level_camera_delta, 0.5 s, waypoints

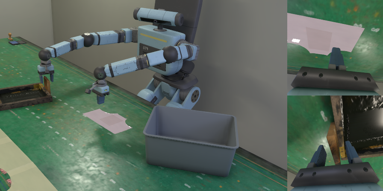R -607 800 2005, 0 100 0, -86 0 -52, 56. L -211 793 1693, 0 100 0, -68 0 73, 0. Camera 896, 2 40 92, 100 -5 0

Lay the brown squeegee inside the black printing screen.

R501508499500500500500 L500501500500500500500
